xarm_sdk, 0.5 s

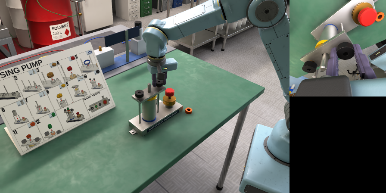R 575 110 182, 0 0 -100, -66 -75 0, 29. Base. Camera 241 816 693, 38 -71 -59, -88 -48 0
arm.set_servo_cartesian([575.3, 110.1, 181.6, 179.8, 0.0, -41.6])
arm.set_gripper_position(337)
base.move(0.0, 0.0, 0.0)

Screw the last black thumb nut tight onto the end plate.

arm.set_servo_cartesian([581.5, 93.8, 180.5, 179.8, 0.1, -106.9])
arm.set_gripper_position(224)
base.move(0.0, -0.1, 0.0)
